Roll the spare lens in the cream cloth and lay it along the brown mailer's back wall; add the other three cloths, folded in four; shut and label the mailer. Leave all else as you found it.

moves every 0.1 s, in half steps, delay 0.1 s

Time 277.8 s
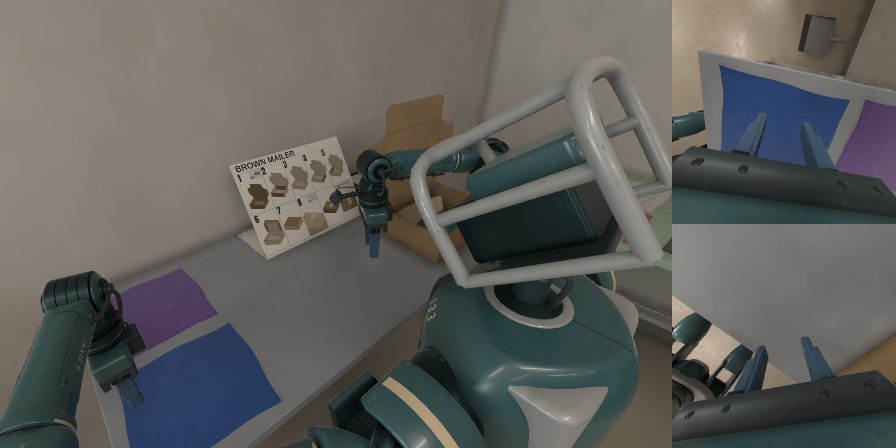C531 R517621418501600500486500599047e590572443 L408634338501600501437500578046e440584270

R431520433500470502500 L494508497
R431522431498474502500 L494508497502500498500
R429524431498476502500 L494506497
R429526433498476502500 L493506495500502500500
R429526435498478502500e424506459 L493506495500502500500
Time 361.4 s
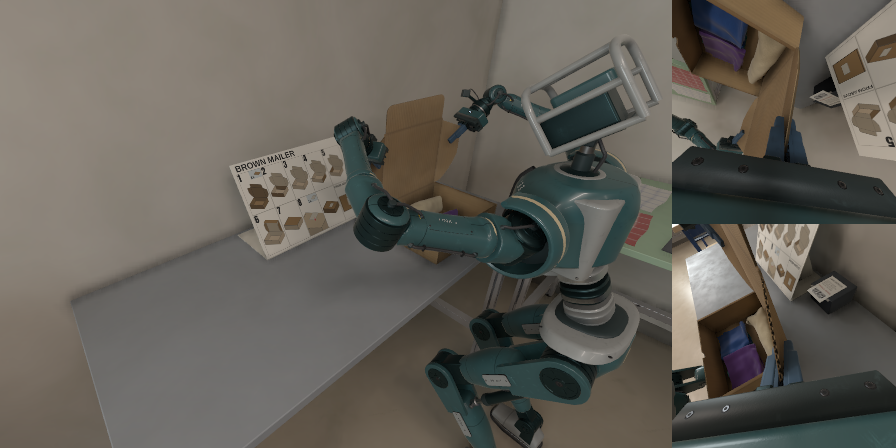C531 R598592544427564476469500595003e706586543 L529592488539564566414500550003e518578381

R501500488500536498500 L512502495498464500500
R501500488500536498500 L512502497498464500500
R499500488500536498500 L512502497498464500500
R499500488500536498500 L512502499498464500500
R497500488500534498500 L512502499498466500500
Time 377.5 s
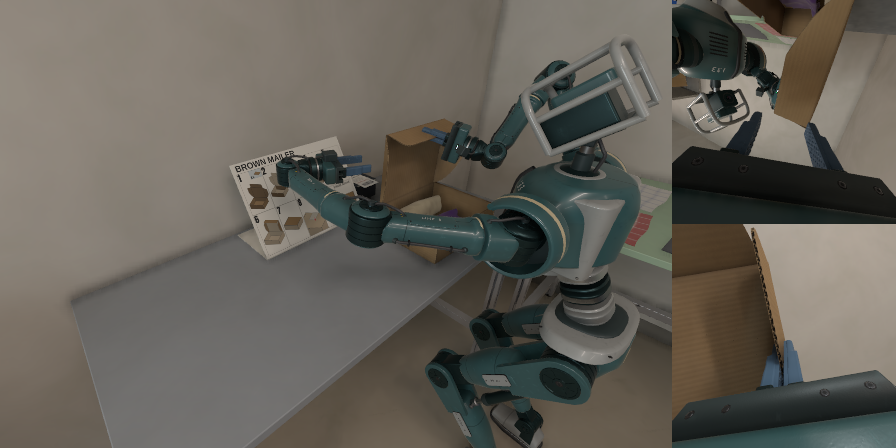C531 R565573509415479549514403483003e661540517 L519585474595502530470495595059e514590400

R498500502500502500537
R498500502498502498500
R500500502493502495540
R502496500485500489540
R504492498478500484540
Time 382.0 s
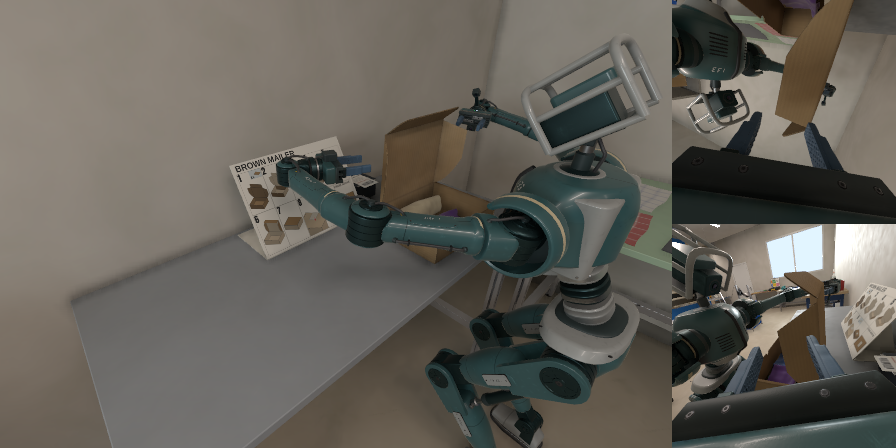C531 R615582549449505414414494550061e698594546 L519585474595502530470495595059e514589400

R497516506494496501500
R498506502
hold
hold
R473498495500502498503e488490501 L503498530498504500504
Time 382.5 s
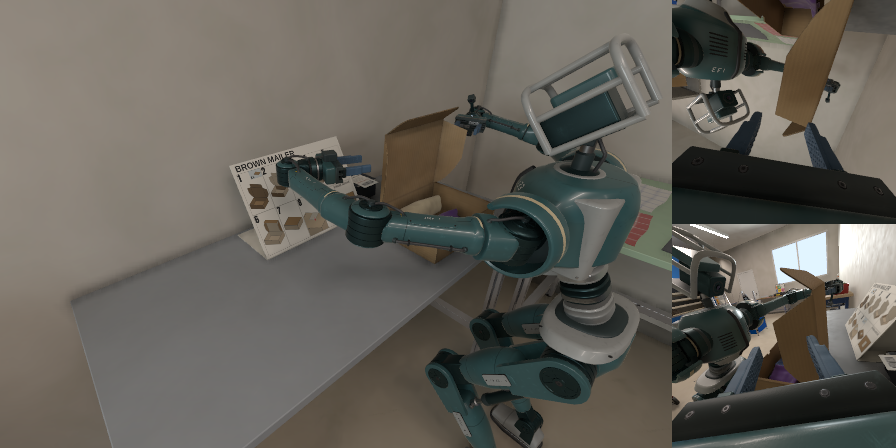C531 R614585551452502413413495548061e695597547 L519585474595502530470495595059e514589400

R449498489498504498500 L508498556496506498500e509492567
R446500481 L524500554
R457500474 L536500537
R463498472 L537500526
R467500475 L533500525
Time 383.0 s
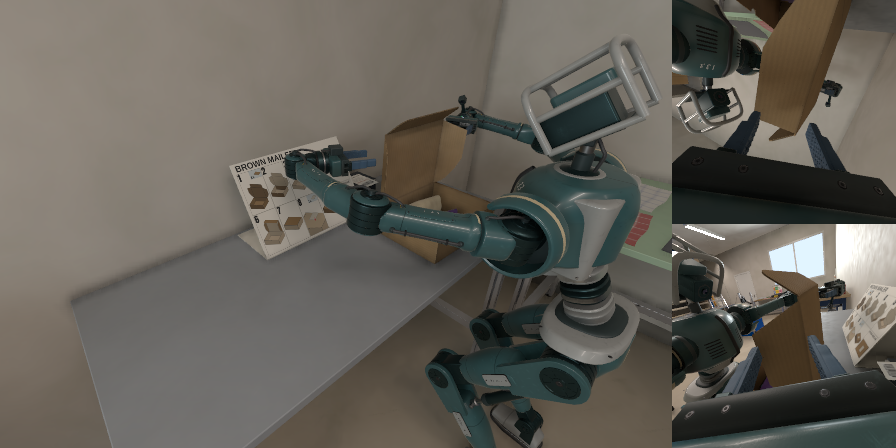C531 R603584545450501413413496550064e690596548 L524584485596501527473497596063e515588409

R474502481 L526500521
R480502484 L520500514
R486500485 L517500508
R490500483 L517500504
R490500481 L520500502
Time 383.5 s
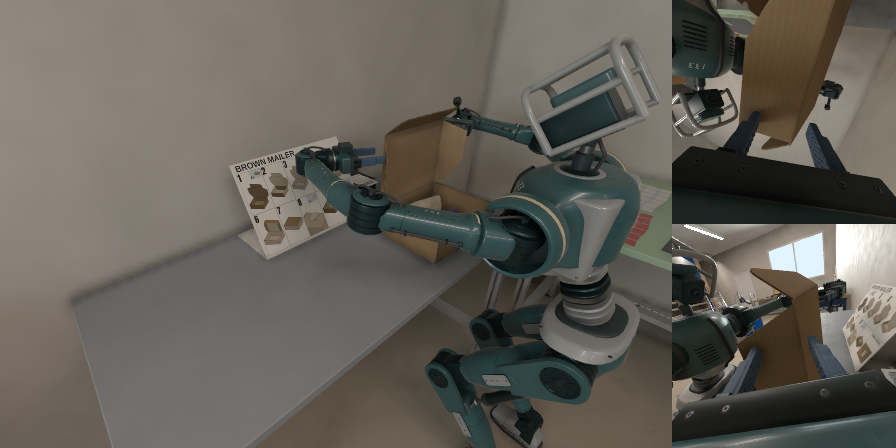C531 R597584540450501413413496550064e687596548 L531585490596501527473497596063e515588410

R490500479 L522500504
R490500481 L523500506
R490500481 L523500506
R486500481 L523500508e502490496
R484500482 L521500510
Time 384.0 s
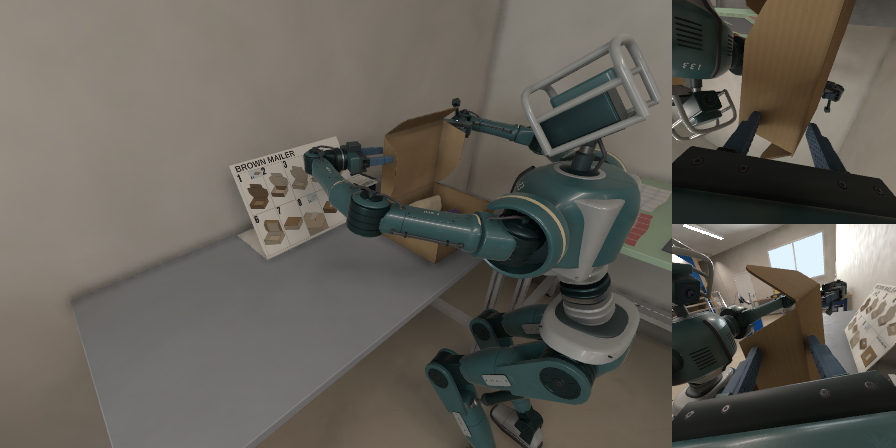C531 R594585535450501413413496550064e688596548 L537585491596501527473497596063e515588408

R484500485 L519500510
R487500487 L515500509
R491500491 L509500507
R493500495 L507500507
R496500496
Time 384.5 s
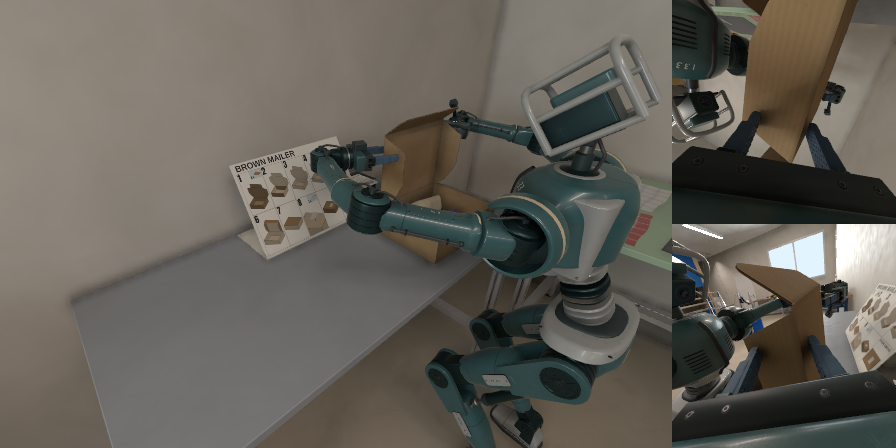C531 R591585532450501413413496550064e686596549 L540585493596501527473497596064e515587408

hold
hold
hold
R505502491504502504500 L505502493504498504500
R512504483511500507500 L513504485511498507500
R516506476515500509500e526490495 L518506478515500511500
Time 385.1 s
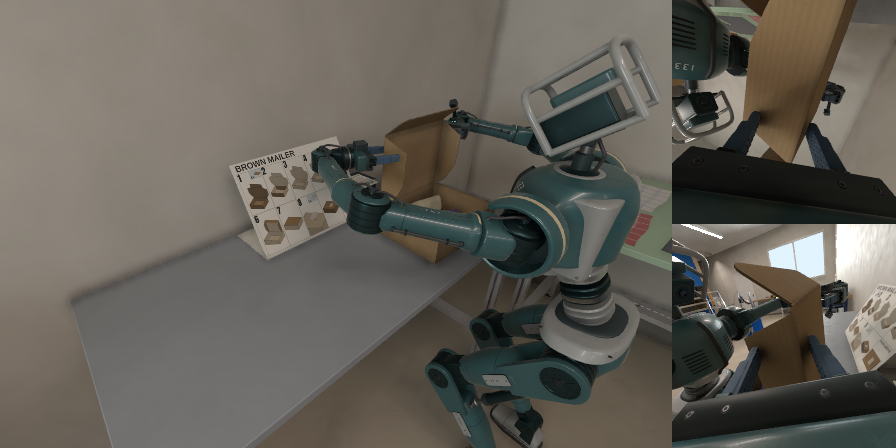C531 R591585531450502413414495550064e687596549 L541585493596502527473495596063e515587408

R519508474517500512500 L519510474517500512500
R525514467520500516500 L525514467520500516500
R526518463524500518500 L528518463524500518500
R526522463526500519500 L528520463526500519500
R526524463524500520500 L529524465524500520500e501502452
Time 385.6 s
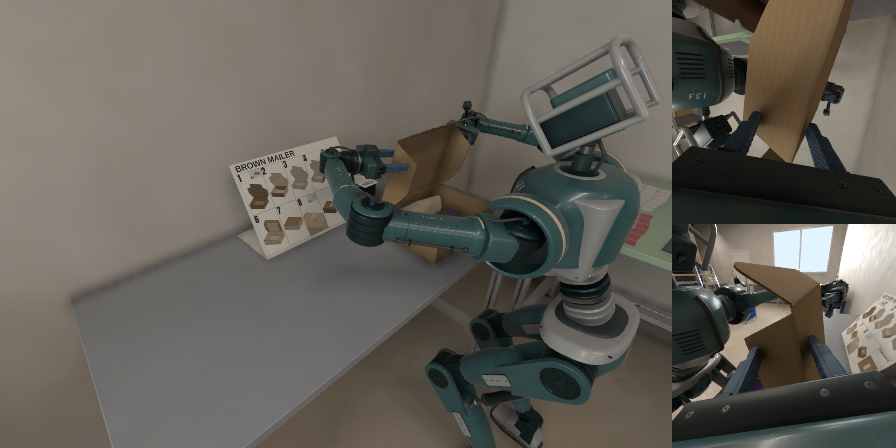C531 R597588523449510415416475547065e696596547 L547588485595510528475474593063e514588397

R526526463524500518500 L527526465524500518500e503502451
R527530465526500517500 L525530465526500517500
R525532467526500517500 L525532467526500517500
R523534470524498518500 L523532472524500518500
R521536470524498518500 L521536474524500520500
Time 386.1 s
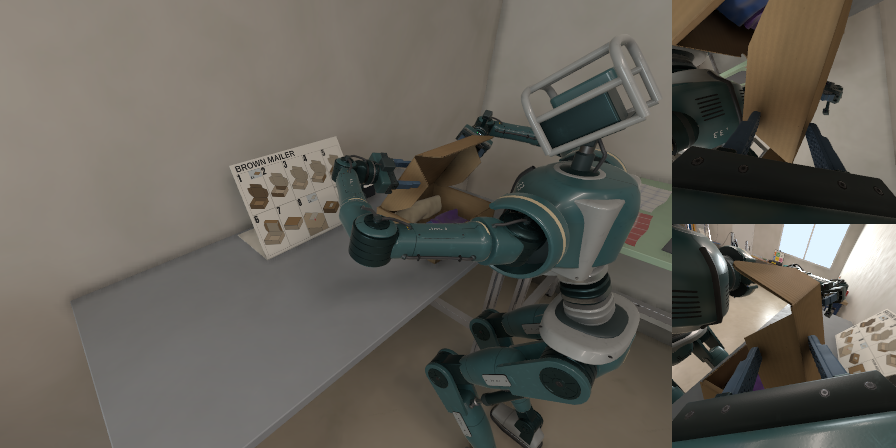C531 R605596513446521419423449538065e707598543 L555596475592520533482449584063e515590384

R519536472524500518500 L520536476524500518500
R510522483515500511500 L513522485515500511500
hold
hold
hold
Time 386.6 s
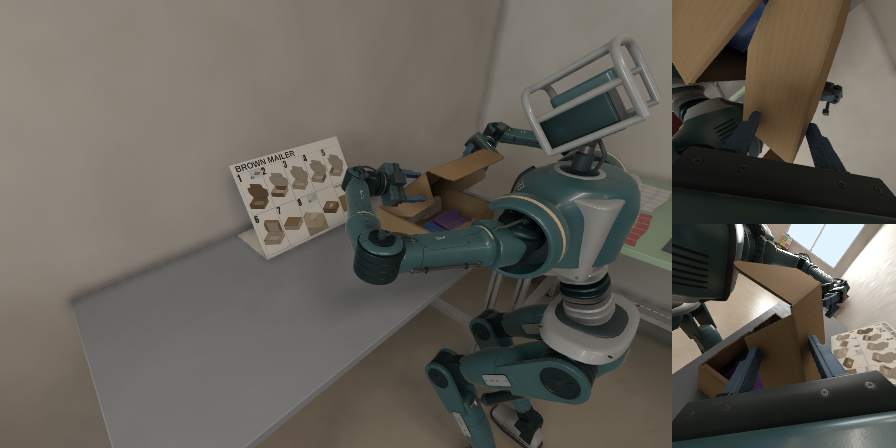C531 R609602508443526422430434528065e714599540 L559602471589527536490434574063e516593376

R507518491511500507500 L507518491511500507500
R514538480522500516500 L514536480522500514500
R514542478524500518500 L516540480524500518500
R512540483522500516500 L515540484522500516500
R511538485520500514500 L511538487520500514500
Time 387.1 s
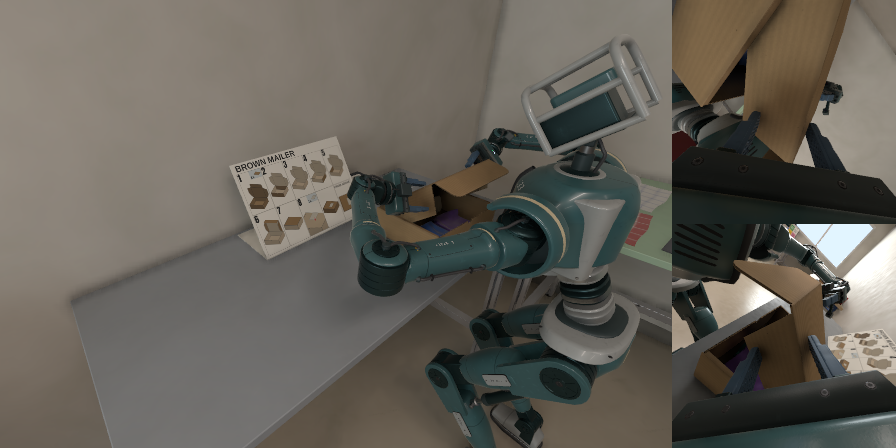C531 R611610505440531426438423518065e718601538 L562610467586531540498423564063e518595371

R509534487517500512500 L509534489518500514500
R507530491515500511500 L507528491515500511500
R503522494513500509500 L505522493511500507500
R502512496 L504512498507500505500
hold
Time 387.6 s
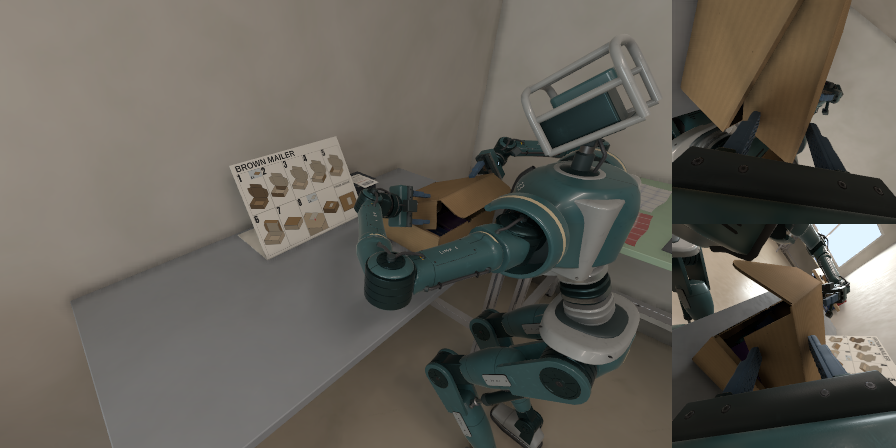C531 R613617502436534431447415507065e723602535 L563617465583534545506415553063e520598365

hold
hold
R502500504507494491500 L496498498493504507500
R507498505512490483500 L493498495486510518500
R505496508516488478500e470480521 L492498497482512524500e491474527
R505494508520486476500e462476524 L492496497483514526500
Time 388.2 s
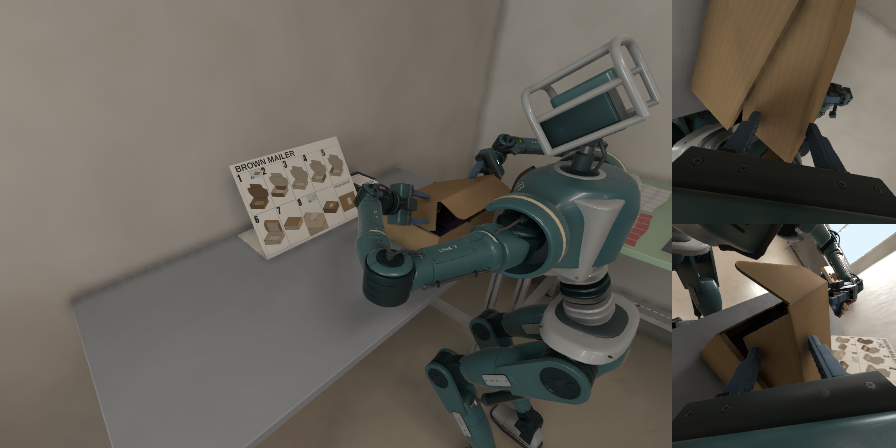C531 R614617503441542431442419501065e721601536 L563617464582542540514419557063e519597367

R503490508519484474500 L492496497481516526500
R501486510519486474495 L492494497481514526500
R493474513519486474500 L492494499481514526500
R489462511518486476495 L492494499481514526500
R491462507513492485500 L492494499479516526500
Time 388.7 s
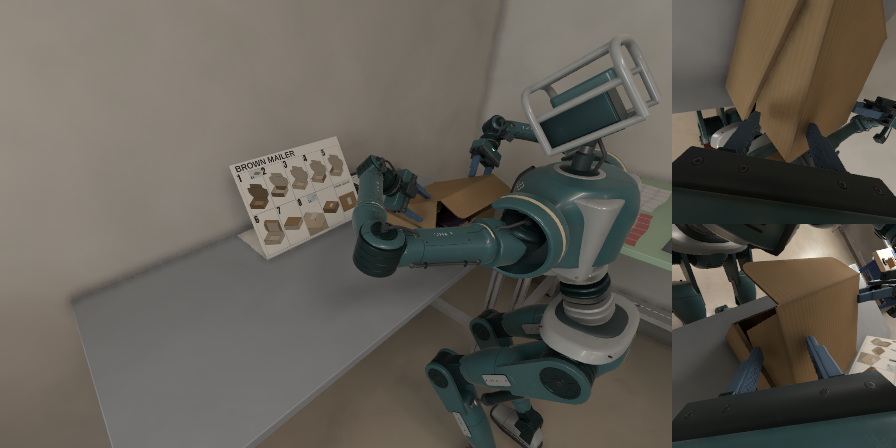C531 R614613506464566434426437477059e708594543 L561616463572566519540437567063e516588378

R498464502504498496495 L494492499481514526500
R504458502500500500500 L496494500484512522500
R504450502500504498495 L496496500488510517500
R500460496497510494500 L498498498493506509500
R497474492495518490495
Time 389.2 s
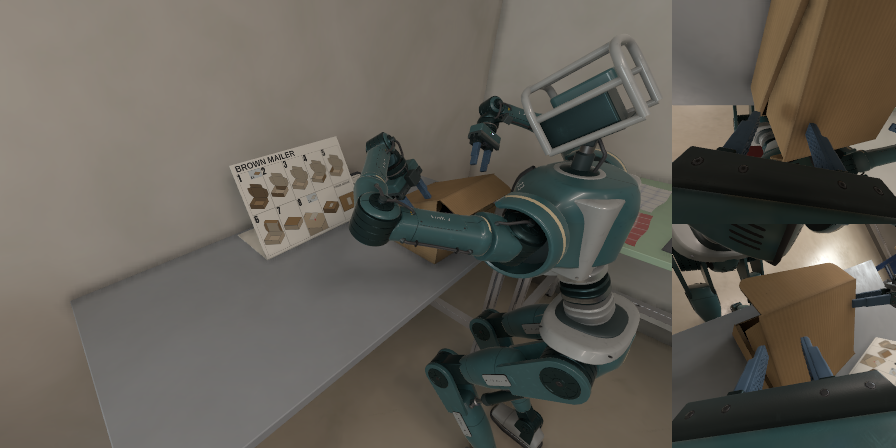C531 R614602507471572437422445472045e701588545 L559614463557582498560460569063e516580391

R497486486493522487500
R496492484493524487495e508486495
R495494486493526487500e507482493
R495494486493526487495e506488495
R497494486493526487500
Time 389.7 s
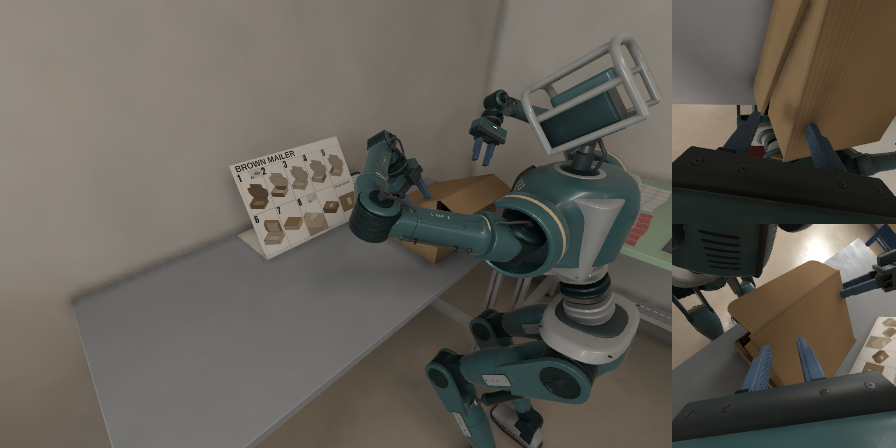C531 R613598503466573440412453493035e702584544 L559614463556582497561461569063e516580391

R497494486495524486495
R496494484494524484500
R494494484492526485495
R495494486493526487500
R497494486495526486500
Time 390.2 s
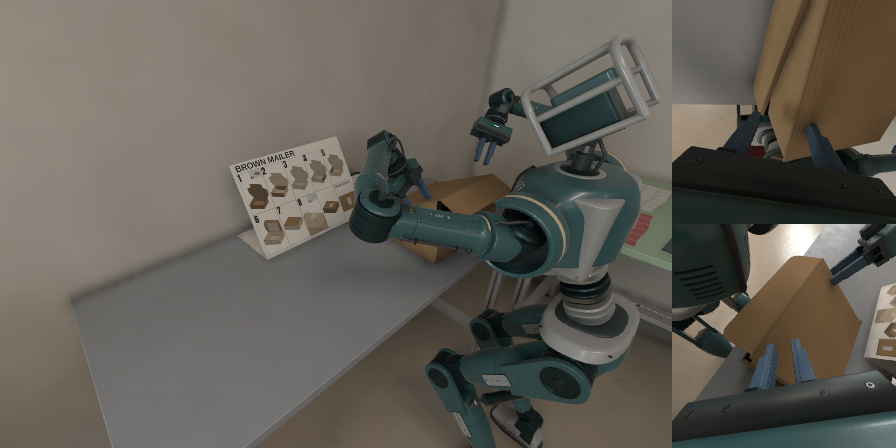C531 R612596499463574444407467518020e702581543 L559614463557582497561461569063e516580391

R497494486495524486500
R497494486493524487497
R497494486492524485500
R497494486492526485500e499478492
R497494486495526486500
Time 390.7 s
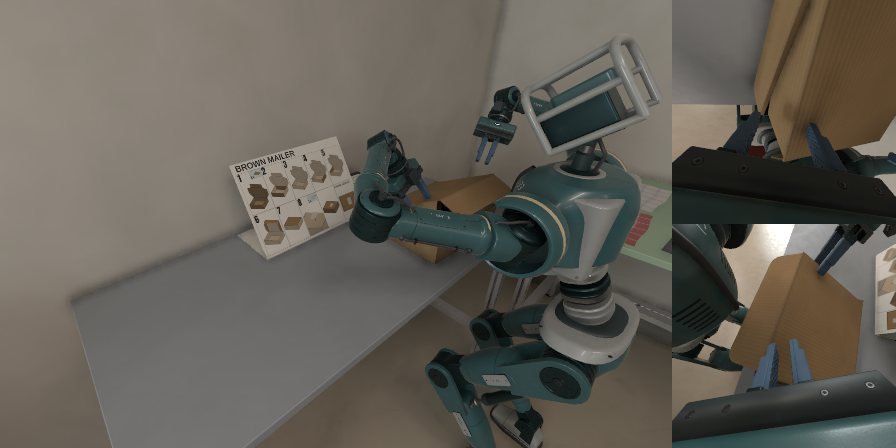C531 R611594495460576449411481542017e702578542 L559614463557582497561461569063e516580391

R496492484495524486497
R497494486493524487500
R497494486493526487500
R497494486492526485500
R496494484494524484496
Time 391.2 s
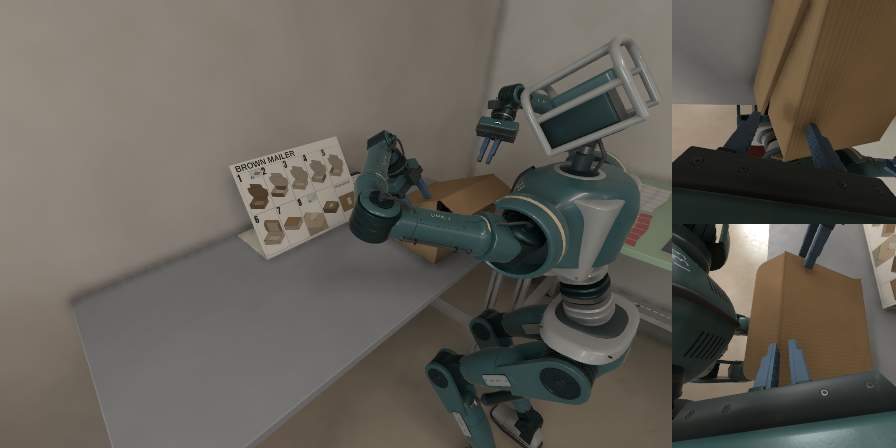C531 R610593491458579454423496563014e701572540 L559614463557582497561461569063e516580391

R496496482495524486500
R496500478493522487500
R492508459493514487500
R490518439495506486497e463464492
R489526427495502486500e455460490
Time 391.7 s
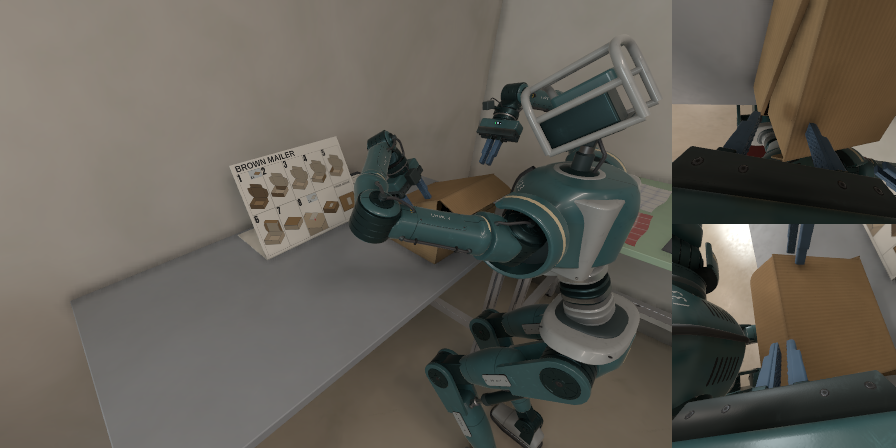C531 R609593485461582458438510578010e697566539 L559614463556582497561461569063e516580391

R486530421495500488497
R486530421495498488500
R486530425495498488500
R486534445495500492500
R487538469495500494500
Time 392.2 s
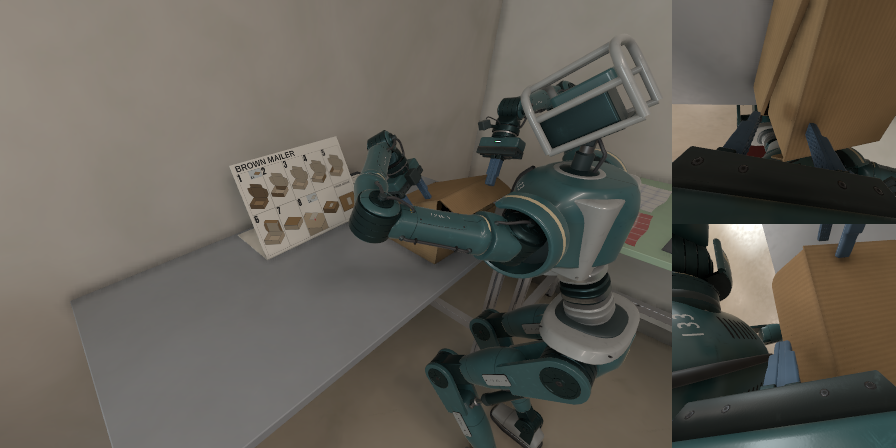C531 R605601463471584454440521577000e680556535 L559614463557582497561461569063e516580391

R489534491
R492526503
R497514506
hold
R500500500
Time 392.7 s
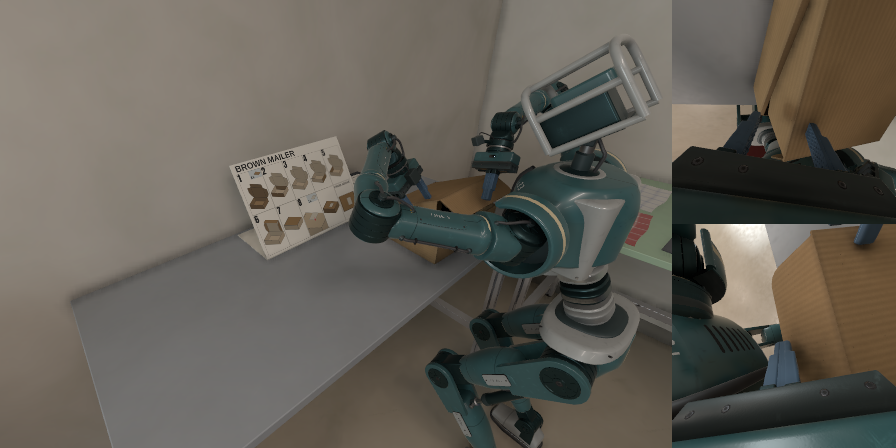C531 R603609460474584453440524577000e674556536 L559614463557582497561461569063e516580391

R500500500
hold
R496506502
R494512505
R497514506504500502500e500494496
R497516506509500505500e503488492
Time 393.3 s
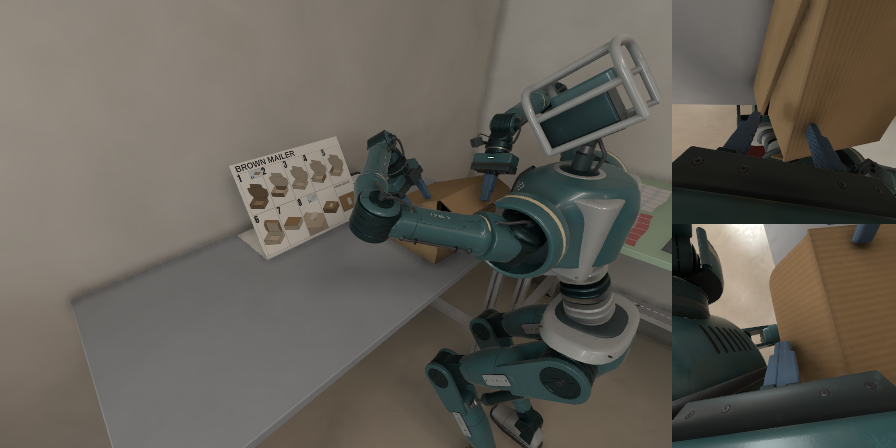C531 R602610461473584453440524577000e674557536 L559614463557582497561461569063e516580391

R495520507511500509500e501488492
R491520509513500509500e499486492
R489520513513500509500e499484488
R487520515515500511500
R487518515517500512500
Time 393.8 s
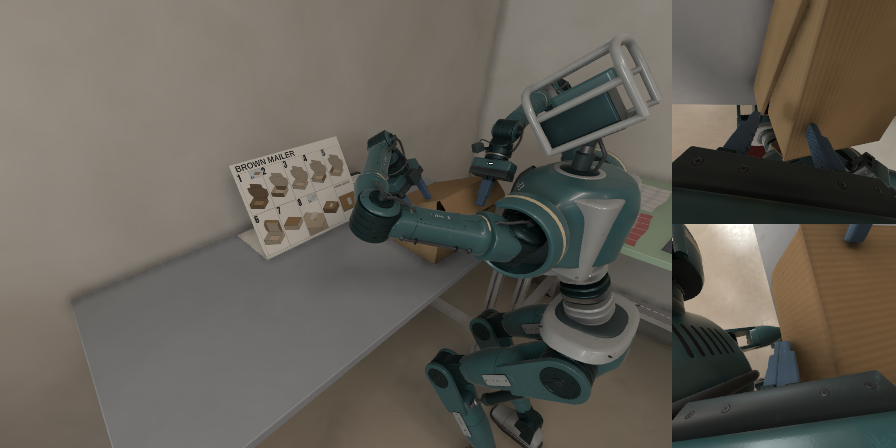C531 R600615463467586461439512578000e674553533 L559614463556582497561461569063e516580391

R487516515517500512500
R493510511511500507500
hold
hold
hold
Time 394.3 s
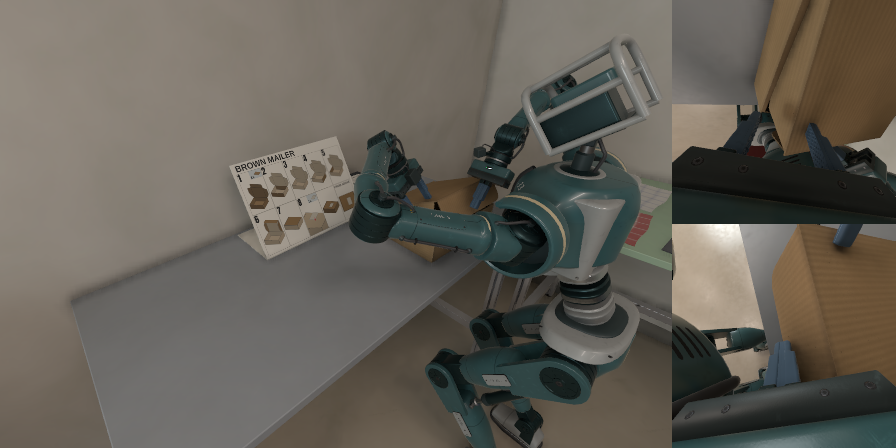C531 R598618466460587470438498579000e674549530 L559614463556582497561461569063e516580391

hold
hold
hold
L496488502
L494474503500500502506e505484506
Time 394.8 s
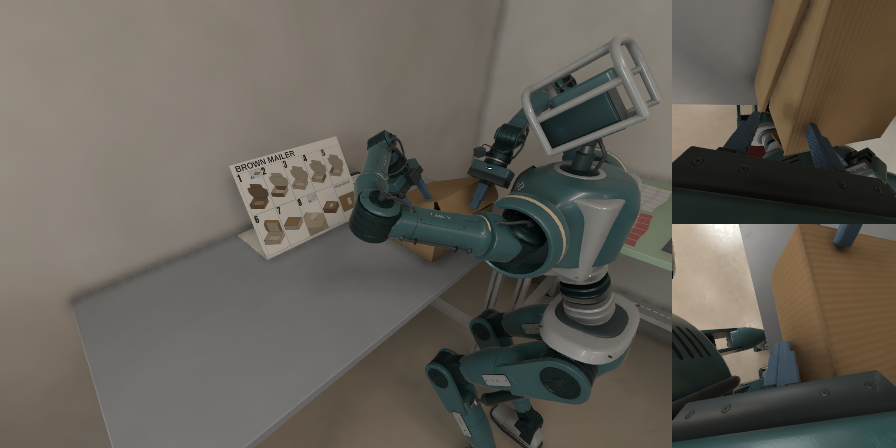C531 R598618466460587470438498579000e674549530 L559614463556583497561461569063e516580391

L491462507e507476509
L488458517500502504511
L484470540501502512500
L484488562502504520506
L484502576502506524500
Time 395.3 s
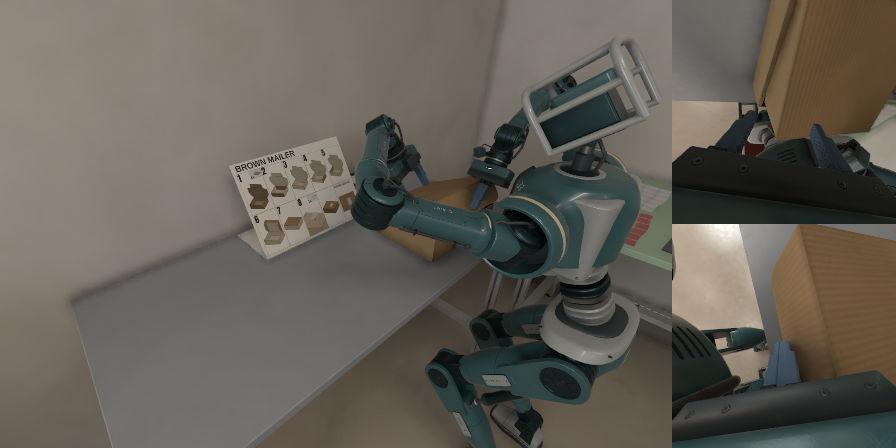C531 R598618466460587470438498579000e674549530 L556605468552585497563464568075e517574397

L484508582505506526505e522470578
L485510586505504528500e528468578
L485512586505504528504
L484516584505506528500
L486524582505504526503
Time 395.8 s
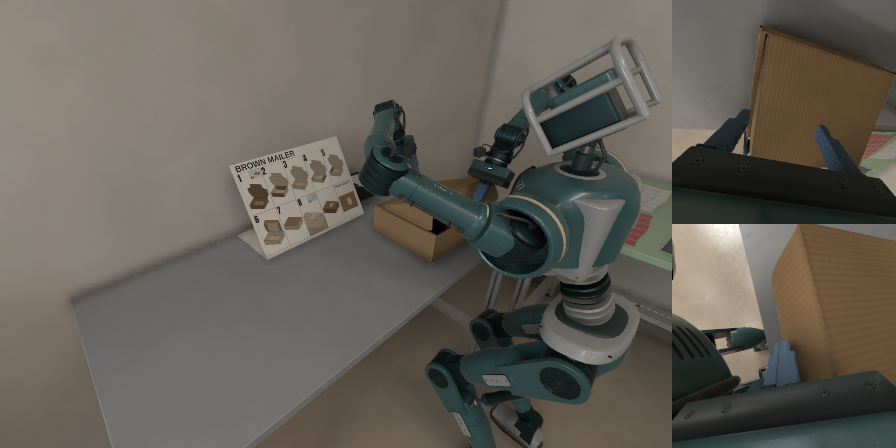C531 R598618466460587470438498579000e674549530 L551606490530595497574479564090e523567418

L494536577504502524500
L499548572504502522500
L501552568504502520500
L500556564502500518503
L501562552504500516500e527516548
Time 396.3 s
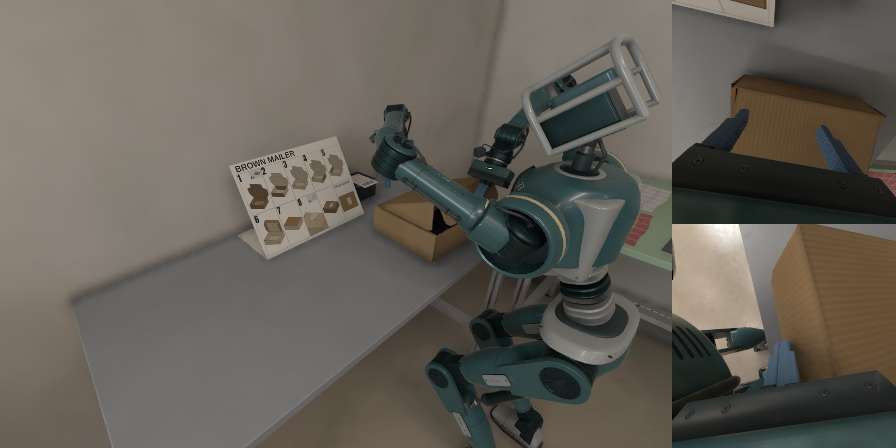C531 R598618466460587470438498579000e674549530 L550616511509600499579494562093e532568437

L502568538503500512500e517518532
L500568520
L499564508
L500550500
L500534500
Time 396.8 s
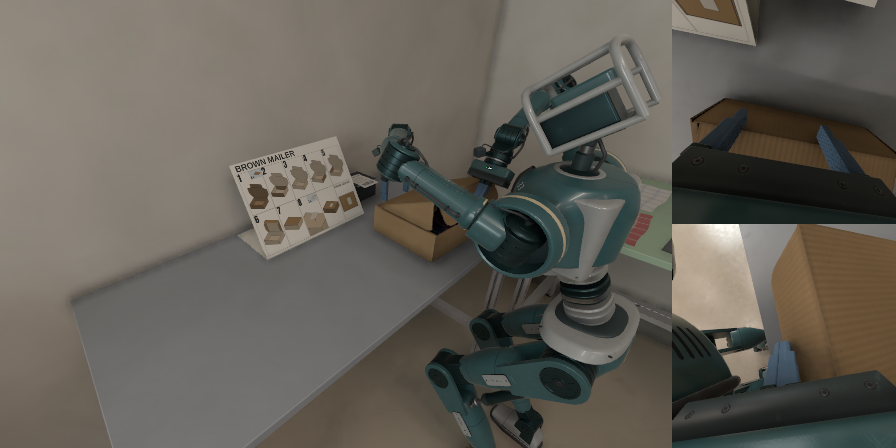C531 R598618466460587470438499579000e674549530 L550634520500600500579500562096e536574446

L500518500
hold
hold
hold
L505500493
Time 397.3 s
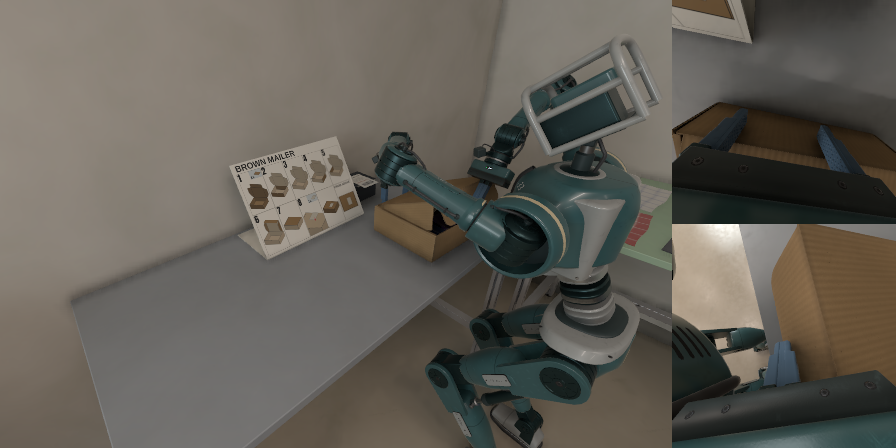C531 R598618466460587470438498579000e674549530 L550639519500600500579500562096e535576446

R498502500 L511500487
R498504500506500501500 L511500489
R496508502510500501500 L507500491
R494508505510500499500 L507500493
R495510507512502499500 L506502495
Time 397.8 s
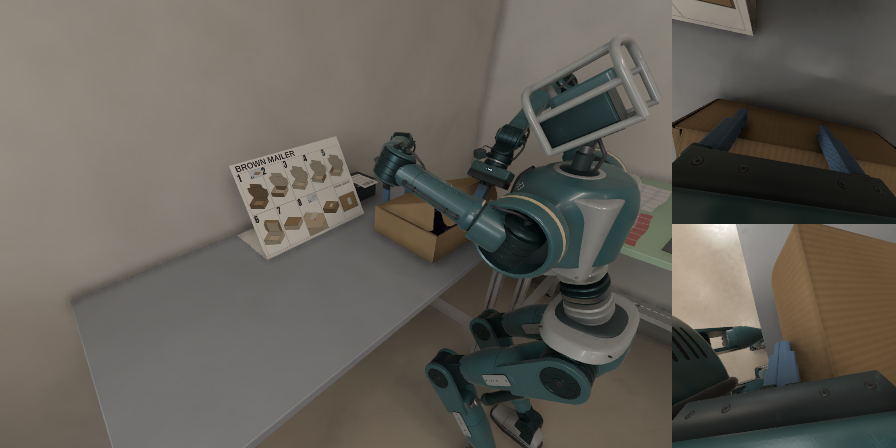C531 R598619466460588474438495579000e673547529 L551639517500600501579500562096e534575445

R493508509512502499500 L506502495
R493508509512500499500
R493508509510500501500 L506502495
R493508509512500501500 L506502495
R491506509512502499500 L505502493
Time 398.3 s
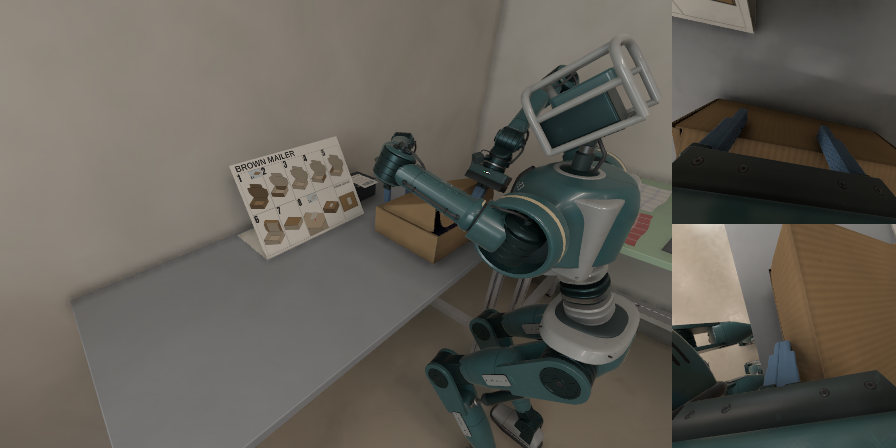C531 R596621468460590484439487578000e670544525 L552638517500600501578500562096e534575444

R491504509512502499500 L505504493
R491504509510500501500 L505504493
R491504509510500503500 L507504493
R491502509509502505500
R491500509507500505500 L507504493
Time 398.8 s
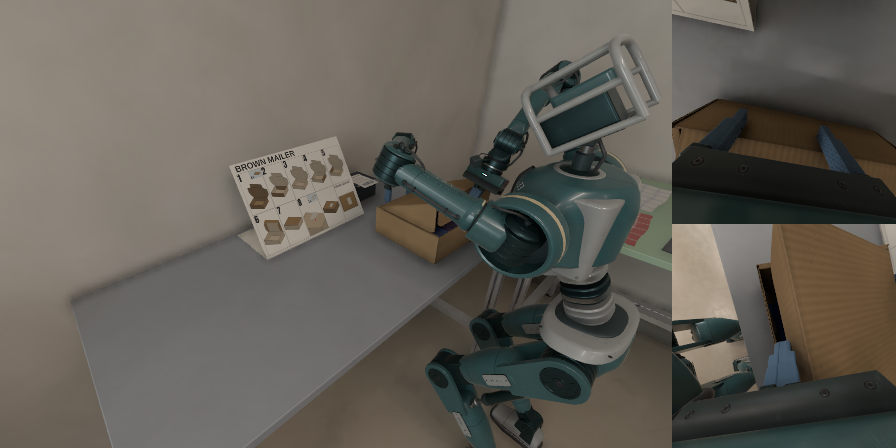C531 R594622470460591494440479577000e667540520 L552638516500600501579500562096e533575443

R495500507504500504500
hold
hold
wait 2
R498508502
R498514502
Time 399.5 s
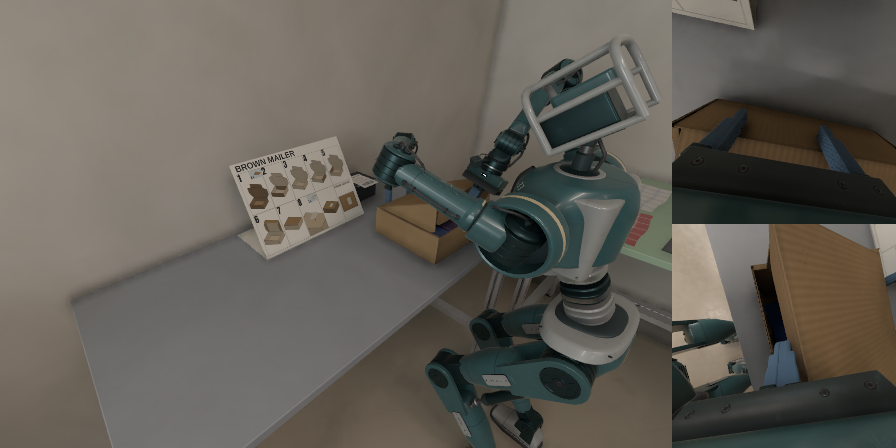C531 R593622471458590496441476577000e667539518 L553638516500600501579500562096e533575443

R498516500
R498516500
R500516502e491496493
R500516502e493496493
R500516500
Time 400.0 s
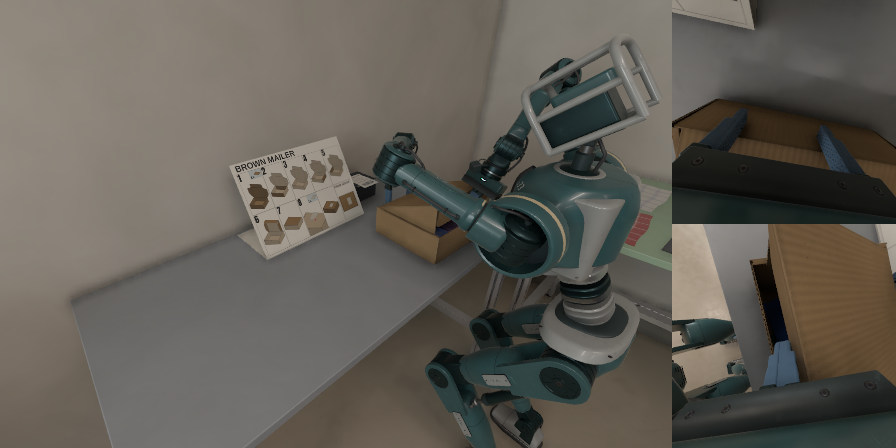C531 R593626471457590496441476577000e665538517 L553638516500600501579500562096e533574443

R500514500
hold
R498504502
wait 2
R500502500496498504500
R502502498491496509500
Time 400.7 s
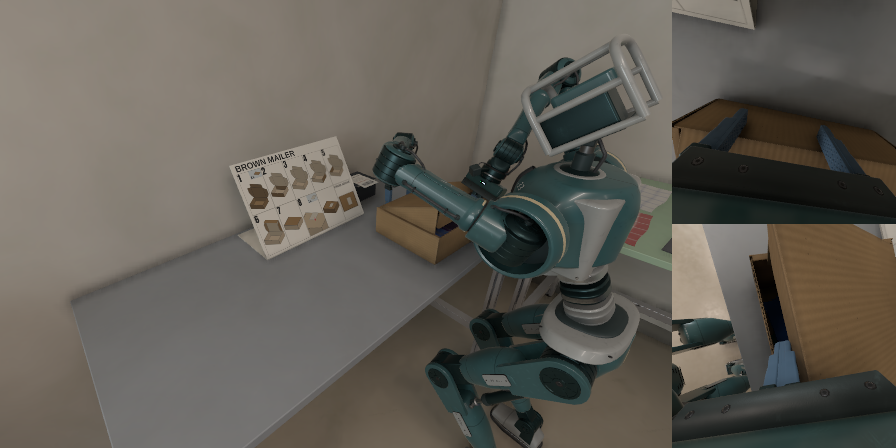C531 R594628470457590496441475577000e664538516 L553638516500600501579500562096e533575443

R502500498489496511500
R504500500487496513500
R504500500487496513500
R504500498489496511500
R500500498491498509500e513506511
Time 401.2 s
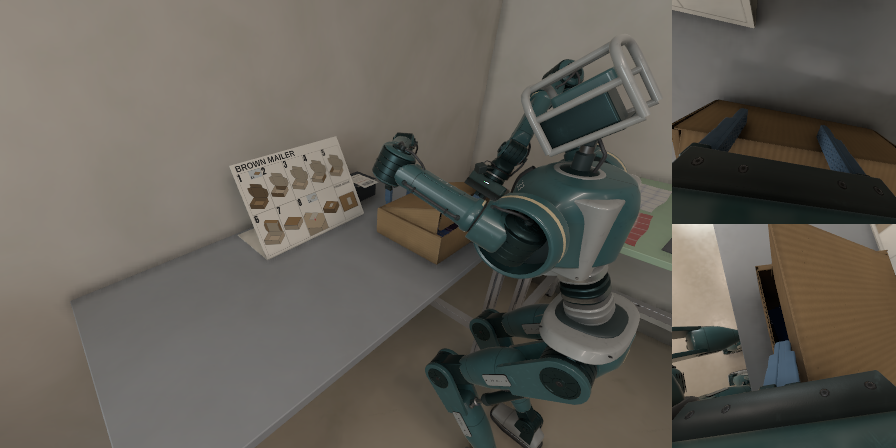C531 R595628469449585487440476577000e669540520 L553638516500600501578499562096e533575443

R500500500493498507500
hold
R498500502
hold
hold
R500500498493502491500
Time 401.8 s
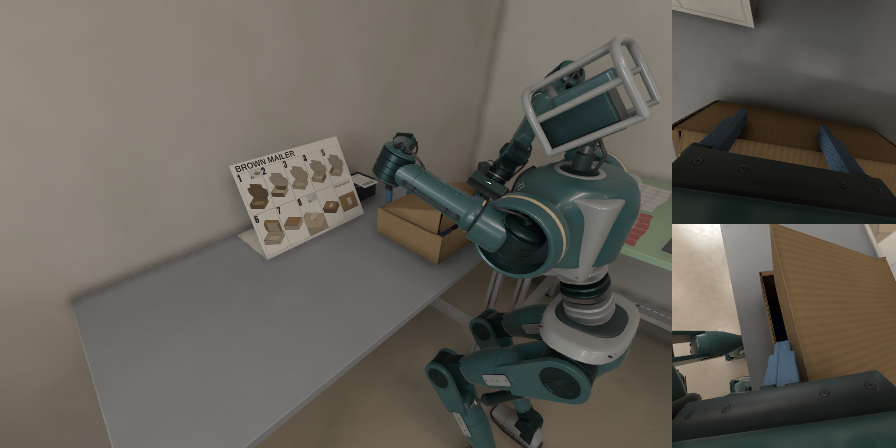C531 R595628469446582483440477577000e670540521 L553638516500600501578499562096e533575443

R501500494488502483500
R501500492484500482500
R503500492480500484500
R505500491480500486500
R505500491480500486500
